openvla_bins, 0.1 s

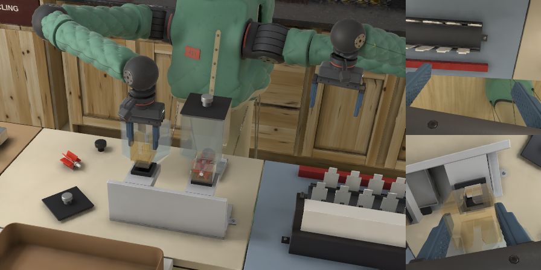R -161 23 1454, -3 85 52, -98 -14 16, 57. L 363 -78 1481, -4 85 53, -93 -22 29, 110. Camera 1012, 4 -85 -53

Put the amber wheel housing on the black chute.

128 129 128 128 128 128 117 128 128 128 128 128 128 255
